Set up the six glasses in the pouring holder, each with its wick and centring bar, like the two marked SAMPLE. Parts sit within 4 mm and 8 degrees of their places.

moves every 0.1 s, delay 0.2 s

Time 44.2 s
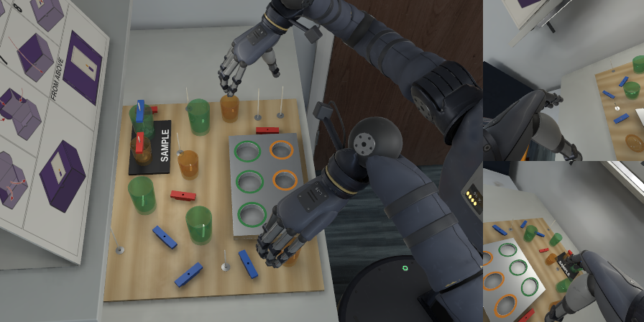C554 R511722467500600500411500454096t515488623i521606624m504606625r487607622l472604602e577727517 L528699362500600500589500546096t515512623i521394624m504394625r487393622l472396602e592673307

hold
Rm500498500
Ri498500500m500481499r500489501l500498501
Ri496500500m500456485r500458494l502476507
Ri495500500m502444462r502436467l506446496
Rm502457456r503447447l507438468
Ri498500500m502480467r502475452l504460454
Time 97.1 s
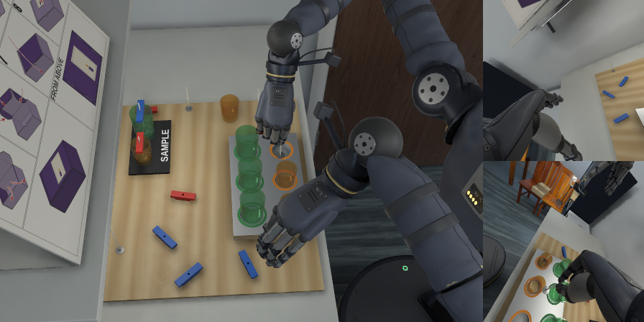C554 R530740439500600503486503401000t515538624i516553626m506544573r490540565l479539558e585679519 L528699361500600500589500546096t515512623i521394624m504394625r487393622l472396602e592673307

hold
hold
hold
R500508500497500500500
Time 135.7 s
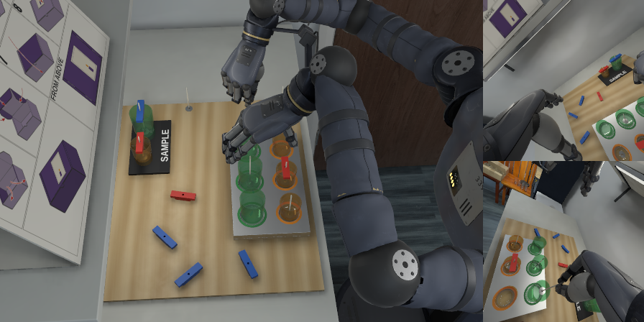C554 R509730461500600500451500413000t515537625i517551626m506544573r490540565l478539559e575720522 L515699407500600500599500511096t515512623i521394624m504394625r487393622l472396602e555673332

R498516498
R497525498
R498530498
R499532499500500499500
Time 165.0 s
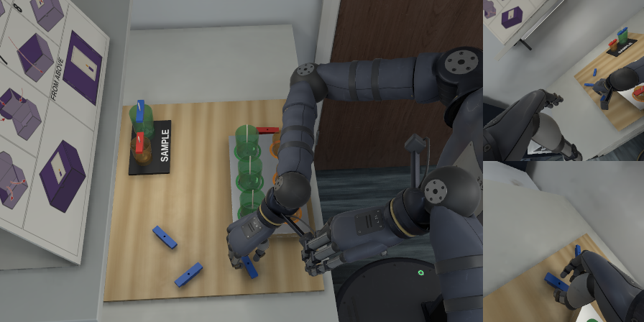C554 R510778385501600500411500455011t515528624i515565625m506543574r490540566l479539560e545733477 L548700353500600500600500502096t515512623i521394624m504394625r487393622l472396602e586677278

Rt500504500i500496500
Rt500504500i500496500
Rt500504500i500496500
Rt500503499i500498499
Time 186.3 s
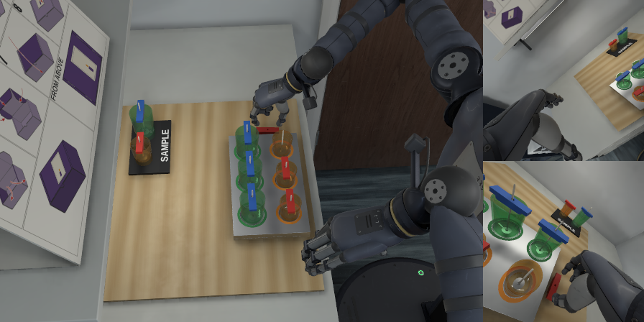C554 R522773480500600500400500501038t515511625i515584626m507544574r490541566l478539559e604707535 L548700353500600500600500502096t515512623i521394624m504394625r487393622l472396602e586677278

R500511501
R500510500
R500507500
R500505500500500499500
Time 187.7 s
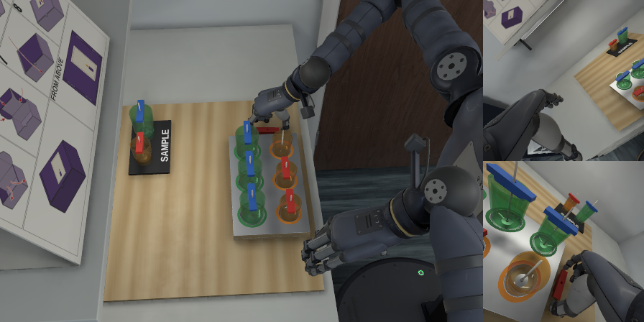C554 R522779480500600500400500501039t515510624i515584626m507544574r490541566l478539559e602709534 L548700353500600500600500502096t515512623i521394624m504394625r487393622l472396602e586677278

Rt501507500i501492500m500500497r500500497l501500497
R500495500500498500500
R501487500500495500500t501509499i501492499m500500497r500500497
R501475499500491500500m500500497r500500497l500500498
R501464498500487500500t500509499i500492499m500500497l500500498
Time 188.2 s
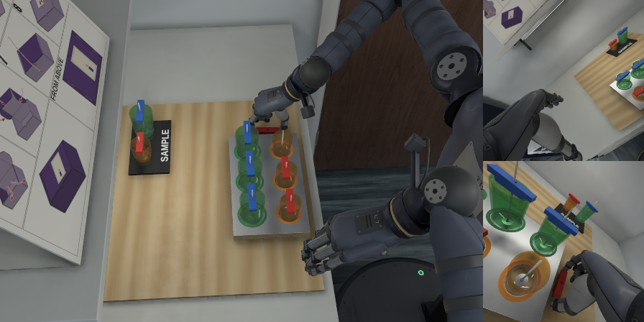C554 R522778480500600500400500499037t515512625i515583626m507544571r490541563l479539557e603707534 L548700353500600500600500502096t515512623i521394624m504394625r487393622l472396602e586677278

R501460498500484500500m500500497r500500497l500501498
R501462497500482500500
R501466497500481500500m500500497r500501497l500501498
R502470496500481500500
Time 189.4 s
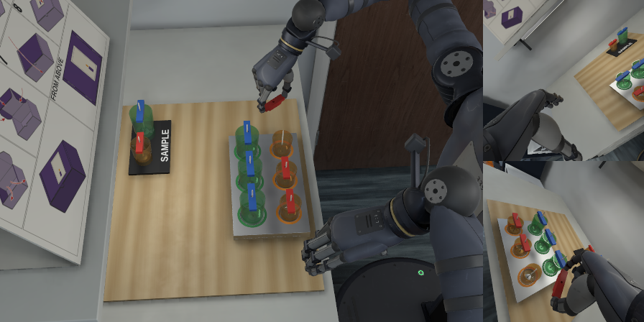C554 R525746474500600501429501430036t515512624i515583625m507544563r490542556l478542551e606703535 L548700353500600500600500502096t515512623i521394624m504394625r487393622l472396602e586677278

R504502490500481500500
R504503490500482500500
R505504489500481499500e487505498
R505505490500481499500e486505498
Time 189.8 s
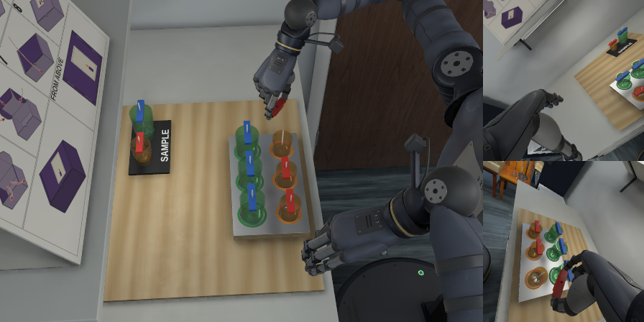C554 R526746470499600501452500412037t515512624i515583625m507545562r490543556l478542551e601706534 L548700353500600500600500502096t515512623i521394624m504394625r487393622l472396602e586677278

R504505490500481500500e486505497
R504505489500482500500e486508496
R504506490500482500500
R504508491500483500500
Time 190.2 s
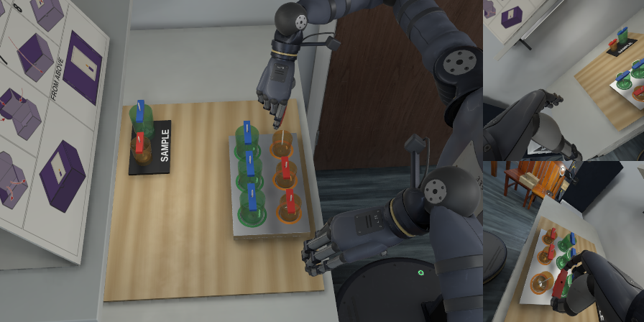C554 R528748465499600501478501402037t515512624i515583625m507545562r490543556l478542551e595708532 L548700353500600500600500502096t515512623i521394624m504394625r487393622l472396602e586677278

R503507493500486500500
R503507495500490500500
R502505497500494500500
hold
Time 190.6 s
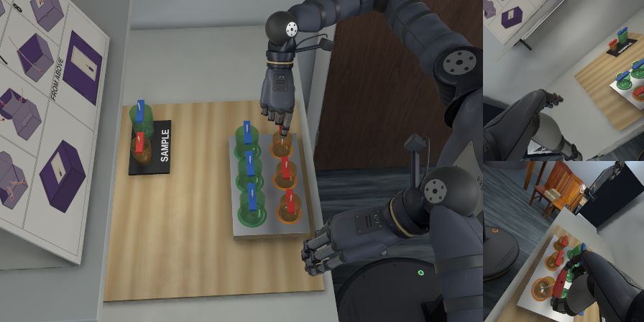C554 R530751461499600500501500400037t515512624i515583625m507545562r490543556l478542551e590711530 L548700353500600500600500502096t515512623i521394624m504394625r487393622l472396602e586677278

hold
R500500500
hold
R500503501500499499500
R500508503
R500512503
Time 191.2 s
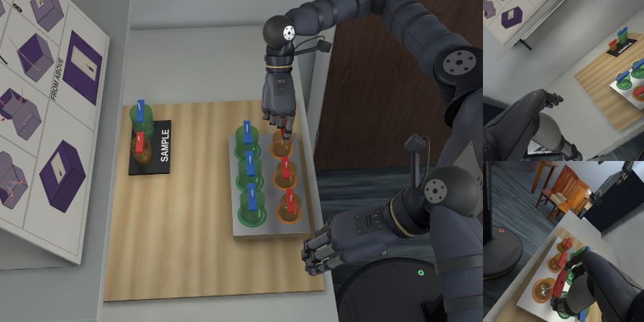C554 R530752461499600500505500400037t515512624i515583625m507545562r490543556l478542551e589712530 L548700353500600500600500502096t515512623i521394624m504394625r487393622l472396602e586677278

R500515502
R500516501
R500515500
R500512499
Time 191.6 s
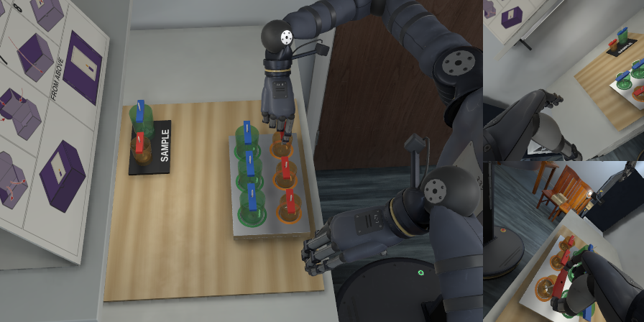C554 R530758462500600500506500400037t515512624i515583625m507545562r490543556l478542551e590713530 L548700353500600500600500502096t515512623i521394624m504394625r487393622l472396602e586677278

R500509499
R500505500
hold
R500500500
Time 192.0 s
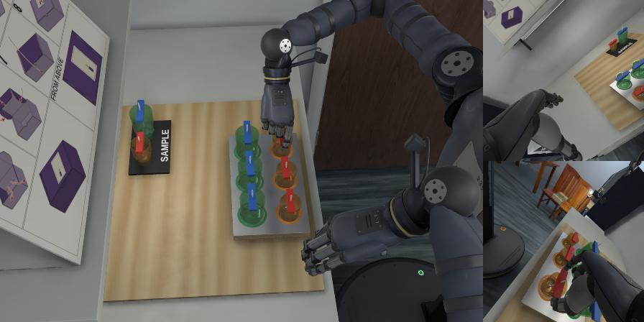C554 R530763462500600500506500400037t515512624i515583625m507545562r490543556l478542551e590714530 L548700353500600500600500502096t515512623i521394624m504394625r487393622l472396602e586677278

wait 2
Rt500504500i501496500
R500499500t500501500i500500501
Rt500498500i500502500
R500498500t500497500i500502500
R501494500t500496500i500503499
R501488500i500503500
R500480500t500497500i500501500m500499505r500499504l500500502
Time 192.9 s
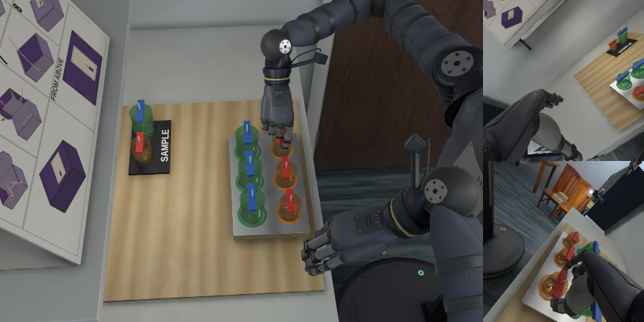C554 R530762462500600500506500400040t515510624i515585625m507545562r490543556l478542551e590714530 L548700353500600500600500502096t515512623i521394624m504394625r487393622l472396602e586677278

R500475500500499500500m500498507l500499503
R500478500t500499500m500498508r501497504l501497504
R500484500m500500506r500499505l501498505
R500492500m500501505r500499505l500500503
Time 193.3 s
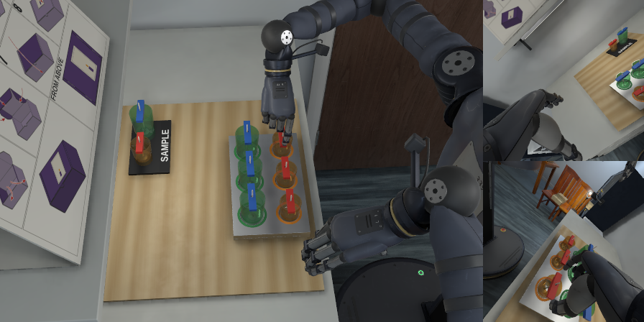C554 R530753462500600500507500400043t515507624i515587625m507543568r490541559l478541553e589712530 L548700353500600500600500502096t515512623i521394624m504394625r487393622l472396602e586677278

Rl500500503
R500500500r500500502
Rr500500502l501499502
R501499500t500496500i500504500
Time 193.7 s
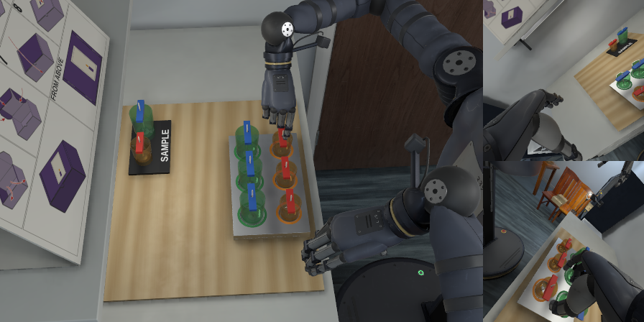C554 R530750462500600500507500400044t515507624i515587625m507544574r490540565l478539558e589712530 L548700353500600500600500502096t515512623i521394624m504394625r487393622l472396602e586677278

R507494500t500488500i500513500
R515487501t500483499i500515499
R526479502t500486499i500512499
R536472503t500492498i500507498
R541469503t500497499
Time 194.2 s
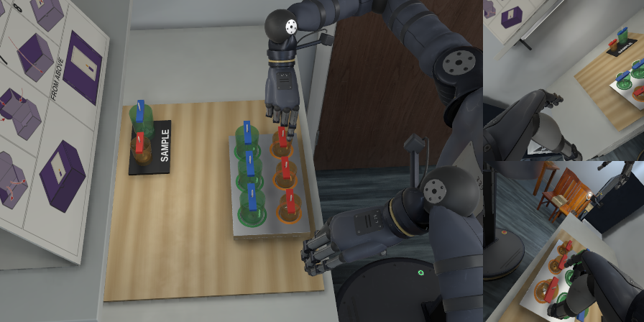C554 R534747462500600500507500400064t515493624i515600625m507544574r490540566l479539559e594709532 L548700353500600500600500502096t515512623i521394624m504394625r487393622l472396602e586677278

R542468503
R541470503
R537475503
R527485503
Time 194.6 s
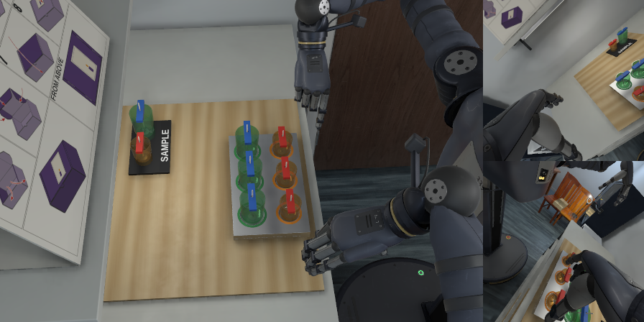C554 R552733464499600501507501400072t515488623i515605623m507544574r490540566l479539559e609701535 L548700353500600500600500502096t515512623i521394624m504394625r487393622l472396602e586677278

R517494502
R508499501
hold
hold
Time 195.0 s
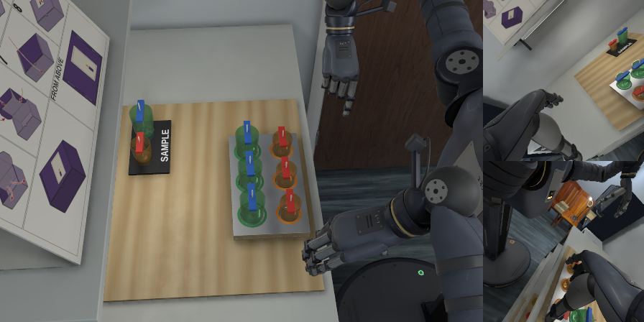C554 R563728465500600501507501400072t515488623i515605623m507544574r490540566l479539559e617698536 L548699353500600500600500502096t515512623i521394624m504394625r487393622l472396602e586677278

hold
hold
hold
hold
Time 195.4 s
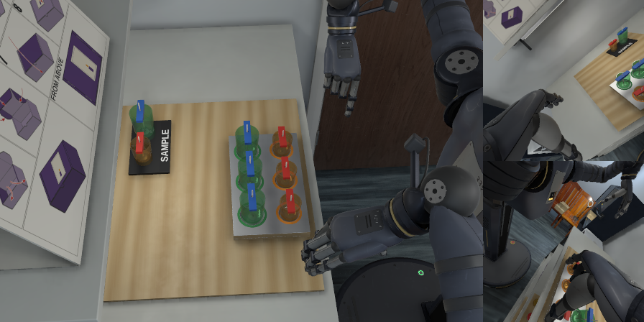C554 R563728465500600500507500400072t515488623i515605623m507544574r490540566l479539559e617698536 L548700353500600500600500502096t515512623i521394624m504394625r487393622l472396602e586677278

hold
hold
hold
hold
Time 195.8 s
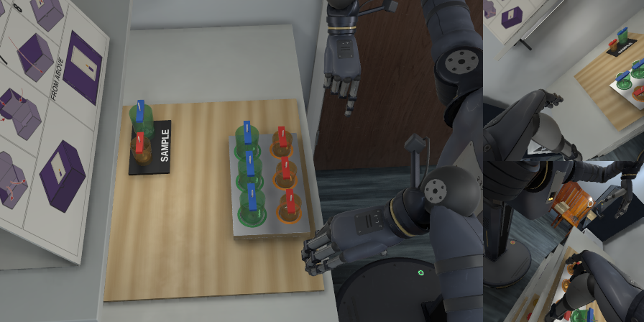C554 R563728465500600500507500400072t515488623i515605623m507544574r490540566l479539559e617698536 L548700353500600500600500502096t515512623i521394624m504394625r487393622l472396602e586677278

hold
hold
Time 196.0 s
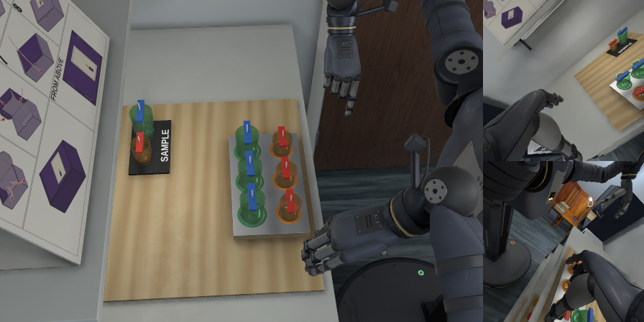C554 R563728465500600500507500400072t515488623i515605623m507544574r490540566l479539559e617698536 L548700353500600500600500502096t515512623i521394624m504394625r487393622l472396602e586677278

hold
hold
hold
hold
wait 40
done
